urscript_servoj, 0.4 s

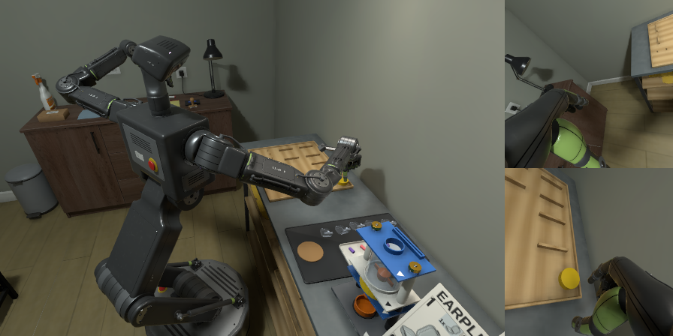R joints 54 49 -47 69 63 -56 -11, 622 -385 93, 5 -12 -99, 94 33 0, 39, tips 15 9 125, 15 84 126, 6 43 75, -10 40 67, -22 39 60. L joints 62 115 -35 112 109 -75 7, 314 483 385, 0 0 -100, -100 0 0, 96, tips 15 12 123, 21 -106 124, 4 -106 125, -13 -107 122, -28 -104 102. Torso joints 395. Base. Camera -415 -793 815, 61 57 -55, 67 -74 -3
servoj([0.9465, 0.8484, -0.8244, 1.2037, 1.1007, -0.9836, -0.1951]) # right
rq_move(150) # right
set_thumb([0.015, 0.009, 0.125]) # right
set_index([0.015, 0.084, 0.126]) # right
set_middle([0.006, 0.043, 0.075]) # right
set_ring([-0.010, 0.040, 0.067]) # right
set_little([-0.022, 0.039, 0.060]) # right
servoj([1.0816, 2.0066, -0.6150, 1.9522, 1.8943, -1.3051, 0.1157]) # left
rq_move(0) # left
set_thumb([0.015, 0.012, 0.123]) # left
set_index([0.021, -0.106, 0.124]) # left
set_middle([0.004, -0.106, 0.125]) # left
set_ring([-0.013, -0.107, 0.122]) # left
set_little([-0.028, -0.104, 0.102]) # left
set_torso([0.395])
set_base([0.000, 0.000, 0.0000])

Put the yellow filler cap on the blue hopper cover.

servoj([1.0363, 0.6397, -0.8388, 0.8553, 1.1934, -0.9335, -0.5475]) # right
set_index([0.015, 0.084, 0.125]) # right
set_ring([-0.010, 0.040, 0.066]) # right
set_little([-0.021, 0.039, 0.060]) # right
servoj([1.0820, 2.0069, -0.6154, 1.9519, 1.8951, -1.3053, 0.1154]) # left
set_base([0.000, 0.000, 0.0001])
